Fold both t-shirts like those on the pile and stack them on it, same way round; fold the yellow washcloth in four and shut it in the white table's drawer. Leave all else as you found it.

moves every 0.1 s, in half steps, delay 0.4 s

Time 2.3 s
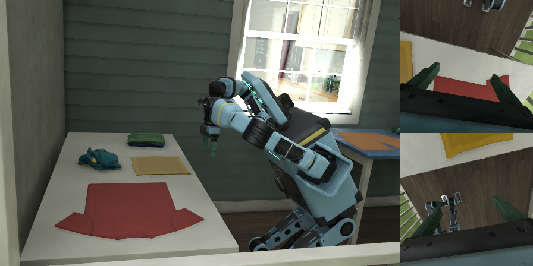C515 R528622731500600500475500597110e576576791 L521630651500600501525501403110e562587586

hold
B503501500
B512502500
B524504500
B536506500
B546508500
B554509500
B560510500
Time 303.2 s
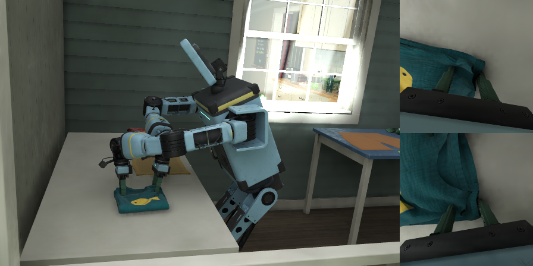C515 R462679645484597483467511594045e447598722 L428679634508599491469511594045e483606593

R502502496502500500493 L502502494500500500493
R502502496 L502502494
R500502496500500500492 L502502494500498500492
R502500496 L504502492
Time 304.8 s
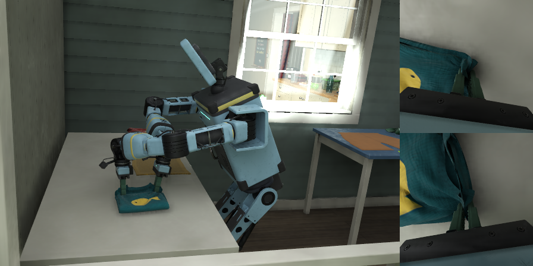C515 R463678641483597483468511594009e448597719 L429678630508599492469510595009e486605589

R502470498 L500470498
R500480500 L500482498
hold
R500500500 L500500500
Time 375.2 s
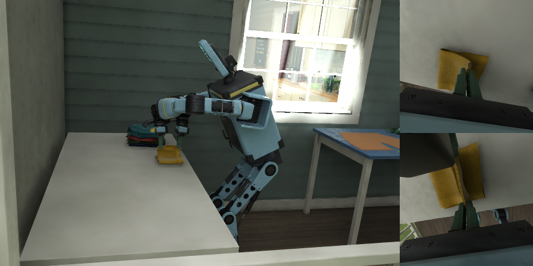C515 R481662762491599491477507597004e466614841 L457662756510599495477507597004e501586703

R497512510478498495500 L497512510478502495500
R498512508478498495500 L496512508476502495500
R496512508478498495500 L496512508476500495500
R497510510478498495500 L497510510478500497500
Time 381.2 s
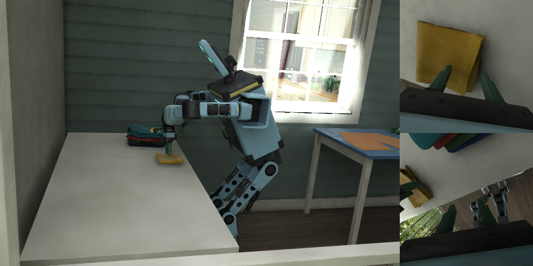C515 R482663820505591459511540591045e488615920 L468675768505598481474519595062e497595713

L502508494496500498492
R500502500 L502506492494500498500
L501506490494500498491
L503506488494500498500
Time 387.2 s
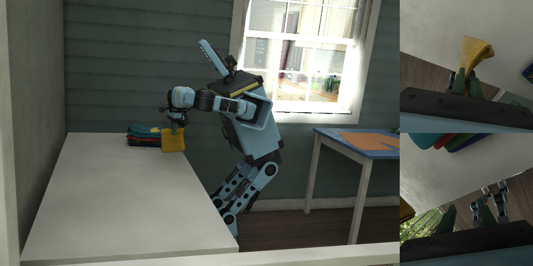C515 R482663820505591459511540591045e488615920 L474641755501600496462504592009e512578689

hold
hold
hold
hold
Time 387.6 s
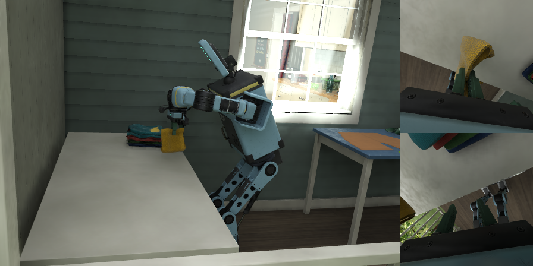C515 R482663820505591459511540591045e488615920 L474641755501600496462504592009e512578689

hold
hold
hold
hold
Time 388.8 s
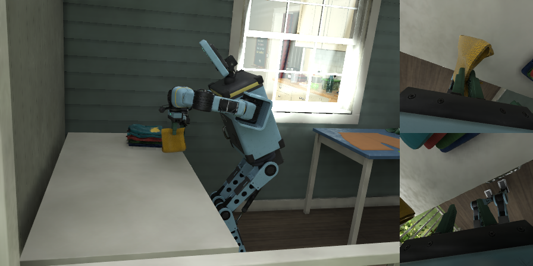C515 R486663826504591459514540591045e493615924 L475641760501600497464503593009e511578693

B442472438
B444473439
B448474443
R498500496502500500500 B454477450
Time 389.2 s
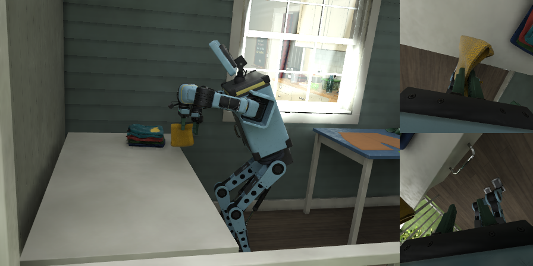C515 R508663854498591459527540587045e526615948 L487641791500600496478504598009e512578716

B463481459
B473486470
B484492482
hold
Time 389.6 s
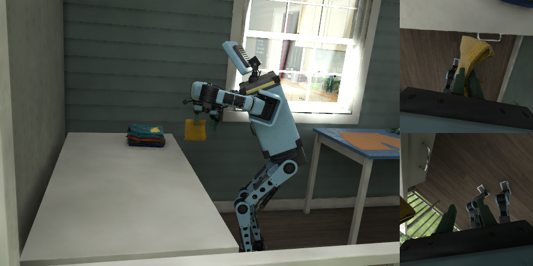C515 R539663882490591460542541581045e574615971 L508640824499600496496504600009e518578746

L494502498500502498500
hold
hold
hold
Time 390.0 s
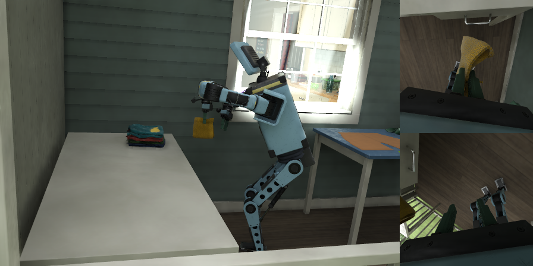C515 R554663893487591461548540578045e601615980 L519640837499600497504504600009e524578761

hold
hold
hold
hold
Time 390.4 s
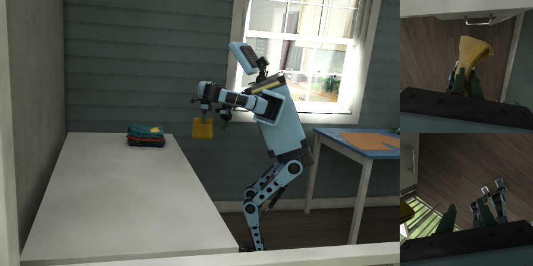C515 R553663892487591461548540578045e600615979 L517641836500600496504504600009e524578761

hold
R500502500 L500502500
R500512500e502528498 L500514500e492544498
R502528500500500498500e504558496 L500530500500502498500e486588497
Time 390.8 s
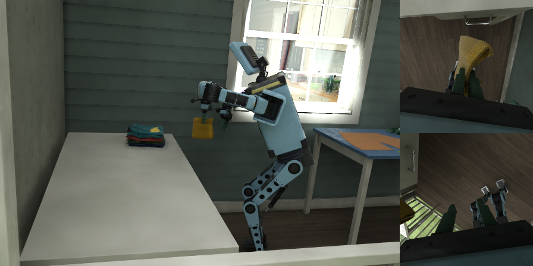C515 R553663892487591461548540578045e601615979 L517641836500600496504504600009e524578761

R502544500e504578494 L500544498e484610499
R500550500e506580494 L500550500e486610501
R500552500e504576494 L502552500e490602505
R500546500e502568494 L500546500e492586504
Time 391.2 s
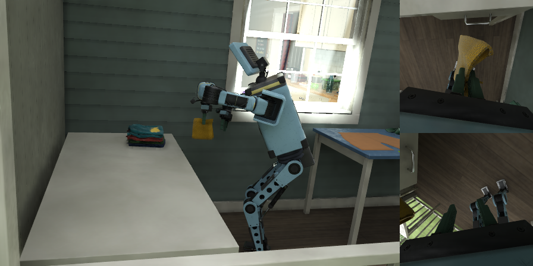C515 R554665892488591461549540578045e601617979 L518643837500600496504504600009e523582761

R500542500e502564494 L500542500e492576506
R500540500e502560494 L500538500500500500500e494572506
R500540500e502560494 L500538500e494570506
R498538500e502562494 L500538500e496572508
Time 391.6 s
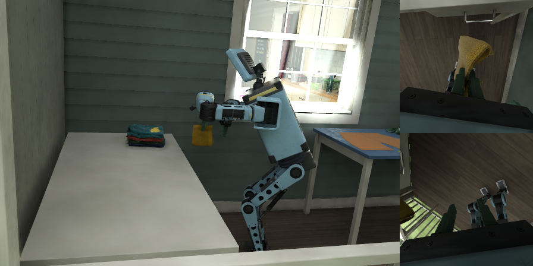C515 R554676892488591461549539578045e602634978 L518654836501600497505503600009e520605761

R498532500500500502500e500560492 L500532500500502502500e495570510
R498518500e498548492 L500518500e497554510
Re498526494 L500504500e498528508
hold
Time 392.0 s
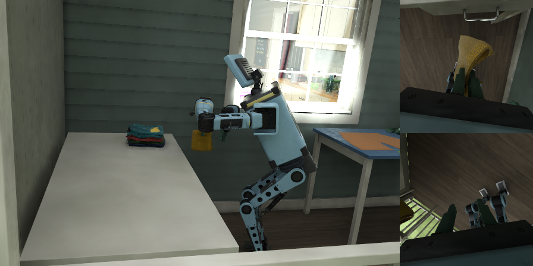C515 R554685892488591461549540578045e602647977 L517662836501600496504504600009e519621762

hold
hold
hold
hold
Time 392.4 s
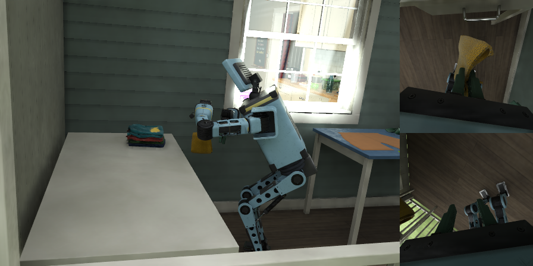C515 R553688892487591461548540578045e602657976 L517665836500600497505503600009e518633764

R483506483496508506500 L500500498500500500500
R464512466493514512500 L500496494500498500500e500484494
R458516460491516515500 L498494492500498500500e499476490
R458516460491518515500 L497492490500498500500e501480484
R460516462491518515500 L497494490500498500500e501480486
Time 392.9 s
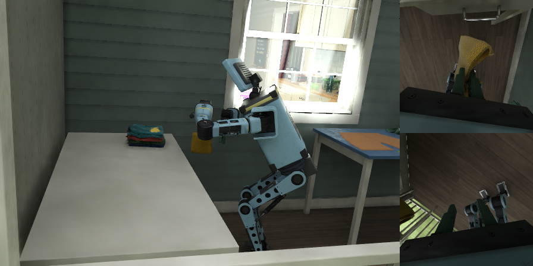C515 R553688892487591461548540578045e602657975 L517665836500600497505503600009e518633764

R460514462491518515497 L497492488502496500500e503478482
R460514462493518514497 L497490486502496500500e503478482
R458514462493518516500 L495488484500496500500e503478482
R458516462491516517500 L495488484500494500500e503480484
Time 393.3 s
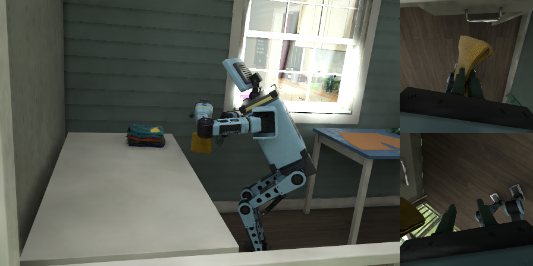C515 R545691884474587458553549569045e599664970 L517664835500600496502504600009e518629762

R458514462491516515500 L495486484502492500500e505478482
R460514462491518515500 L495488482502492500500e507478478
R460512462491518515500 L495486480502494500500e507478482
R460514464491518515500 L495486480500492500500e507476482
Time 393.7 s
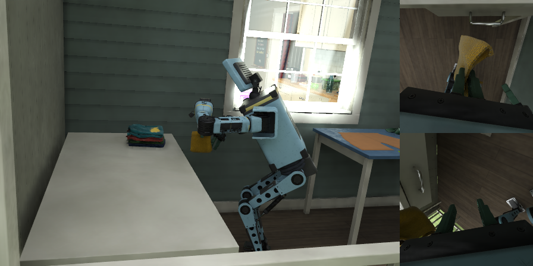C515 R536694876459581457555559559045e597673963 L516662832500600497499503600009e519624758

R458514464491518515500 L495484480500492500500e507478482
R460514464493518514500 L493484480502492500500e509480479
R460514462493518516500 L495486480502492500500e511478475
R460514462491518517500 L495486480502492500500
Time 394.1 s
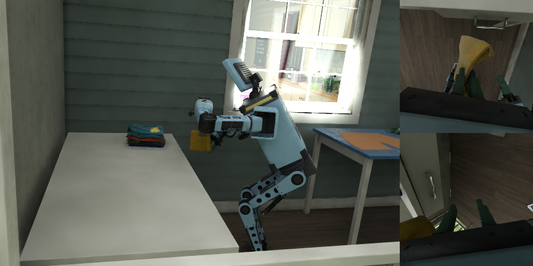C515 R527697868445573458555569547042e596681953 L515659828500600498494502600009e520620753

R460514464491516515500 L495486482502492500500
R460512466491516515500 L495486482500490500500
R460512466491518515497 L495488482500490500500
R462512468491518515500 L495488484500492500500
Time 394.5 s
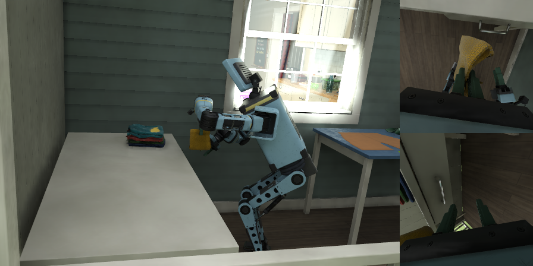C515 R518700860432563462552577536042e596689942 L514656824500600498488502599009e522615749

R462512468493516514500 L495488484502494500500
R462510472495514512500e497512450 L495488486502494500500
R465508476494510508500 L495490486500494500500
R465504480494510508500 L495492488500494500500
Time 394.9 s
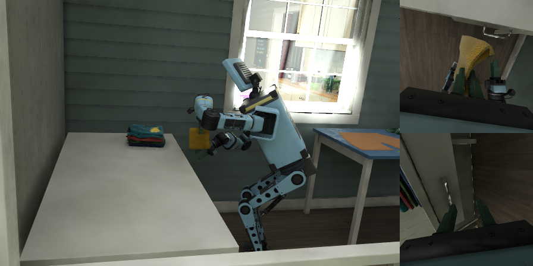C515 R509703852422553467547585524040e598695929 L513653820500600499482501598009e524613745

R465504482494510508497 L497494490
R465506480496508506500 L498494492500496500500
R467504482496508506500 L498494494500496500500
R479502491
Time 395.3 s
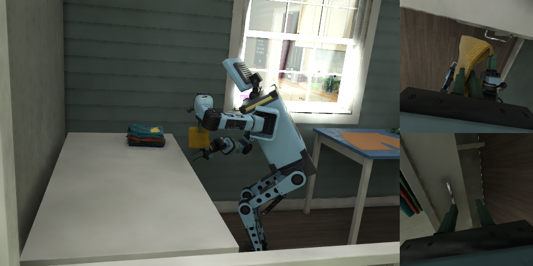C515 R501705846414544473542590515039e597698918 L512651817500600499479501598009e525613743

hold
R500498500
hold
hold
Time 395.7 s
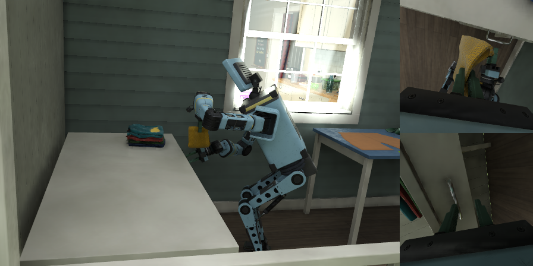C515 R493706842410539478537592509036e596699909 L511650815501600499477501597009e526612741

hold
hold
hold
hold
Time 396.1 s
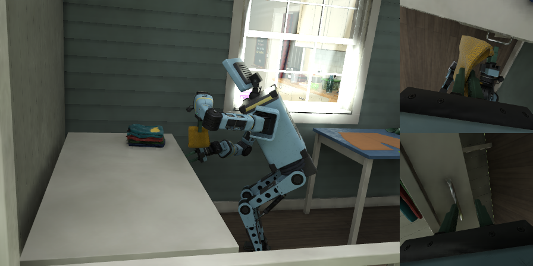C515 R493706841410538478537592509036e596699908 L511649815501600499476501597009e526612741

hold
R488496497
R478490495500500500497e476492495
R474488494e472488496
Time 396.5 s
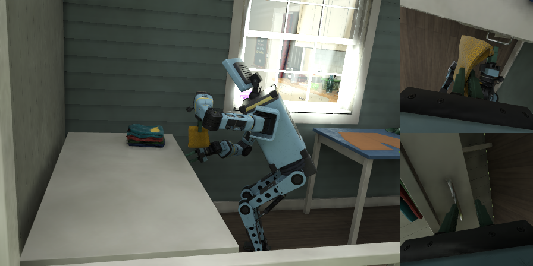C515 R493706841410538478537592509036e596699908 L511649815501600499476501597009e526612741

R474492494 L500500500
R473496492
R476502493500500500497
R476506495
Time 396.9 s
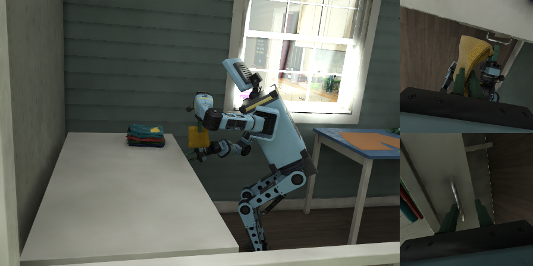C515 R490704841410538478537593509033e593698907 L511649815501600499476501597009e526612741

R478506495
R486502495
hold
hold
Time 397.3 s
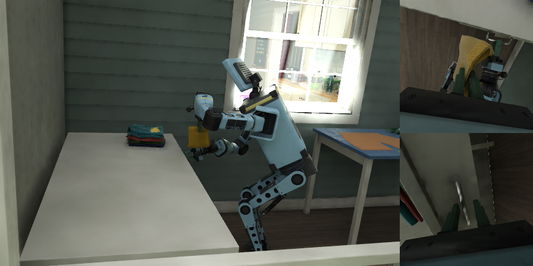C515 R485704839410538478537592509030e589696905 L511650815501600499476501597009e526612741

R500500502500500500470
hold
hold
hold
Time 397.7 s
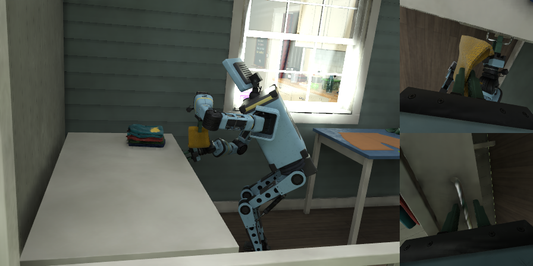C515 R481704838410538478537593509030e586695903 L511650815501600499476501597009e526612741

hold
hold
hold
hold
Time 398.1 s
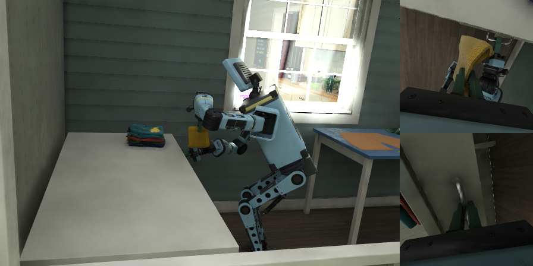C515 R481704839410538478537593509010e586695903 L511649815501600499476501597009e526612741

hold
R510504501
R518504503
R526504506
R530504506e519508515
R528504506e517508515
R526504506
R520504505
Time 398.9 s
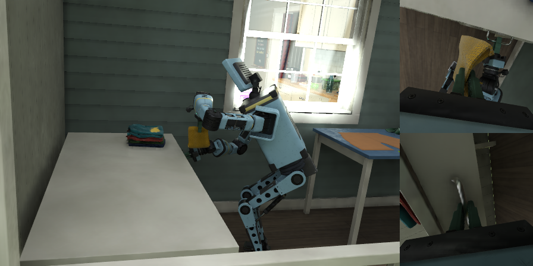C515 R482704839410538478536593510010e587695904 L511650815501600500476501597009e526612741

hold
hold
hold
R518504503
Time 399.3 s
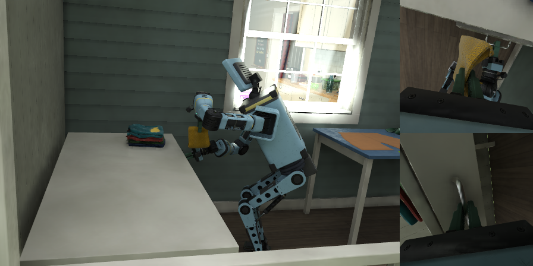C515 R486704840410537478536593510010e590696906 L511650815501600500476501597009e526612741

R526504506
R537504508
R543504510
R551504511e537512520
R557504513e541512524
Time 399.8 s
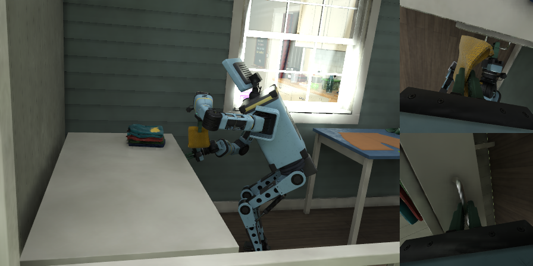C515 R487704840410537478536593510010e591697906 L511650815501600500476501597009e526612741

R561504515e547512523
R563504514e551512521
R565504516e553512523
R567504516e553510523
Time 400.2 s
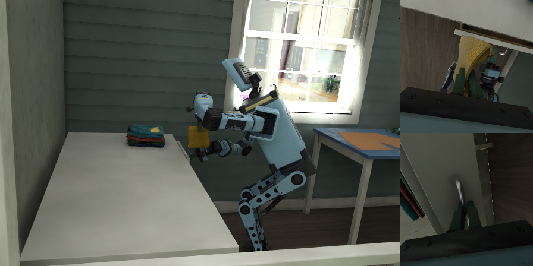C515 R494704842410537478536593510010e596699909 L511650815501600500476501597009e526612741

R567502516e553506523
R567502514e553504523 L502498500500498502500
R563502514e551502521
R559502513e549502519
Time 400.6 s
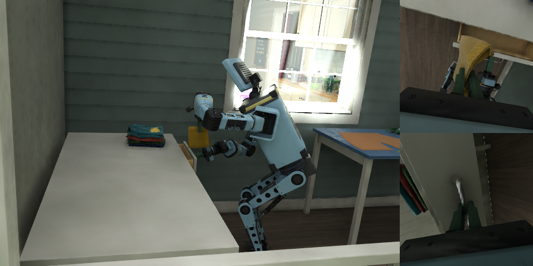C515 R505704844410537478536593510010e605701913 L511650815501600500476501597009e526612741

R553502511e543500518
R547502511
R539502508
R532502506
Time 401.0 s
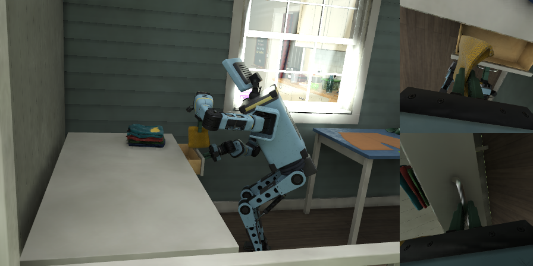C515 R517704847410537478536593509010e615702917 L511650815500600500476500597009e526612741

R522502505
hold
hold
hold
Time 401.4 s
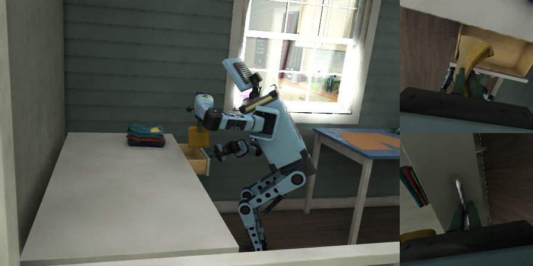C515 R525704849410537478536593509010e622701920 L511650815500600500476500597009e526612741

R518502503 L502504504
R528502506 L504510506
R539502508 L506516508
R545502509e533496518 L508520508
R547502509 L508522508
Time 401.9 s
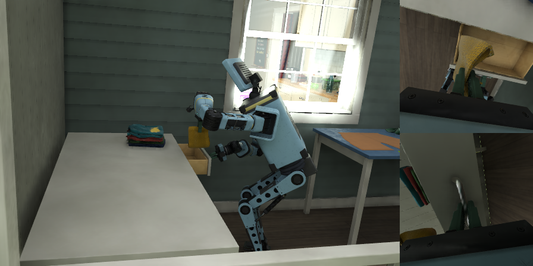C515 R526704850410537478536593509010e623701920 L511650815500600500476500597009e526612741

R547502509 L506520508
R541502508 L504516508
R532502506 L504512506
R522502505 L504506502
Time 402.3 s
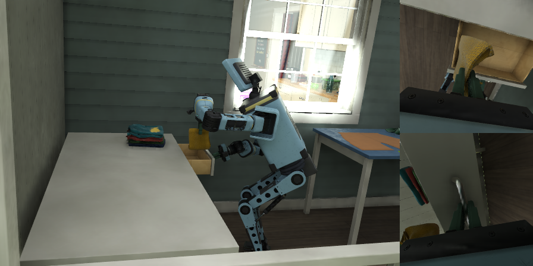C515 R533704851410537478536593509010e628701922 L512654816500600500476500597009e525614742

hold
hold
hold
hold
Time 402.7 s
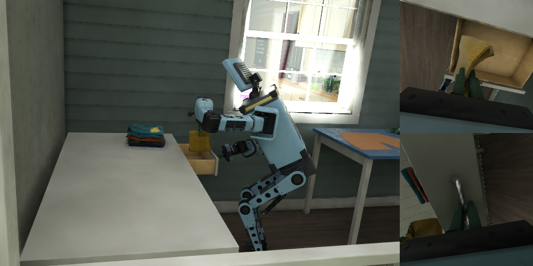C515 R538704852410537478536593509010e634700925 L513657818500600500476501597009e525616742

hold
L502498502
hold
hold
hold
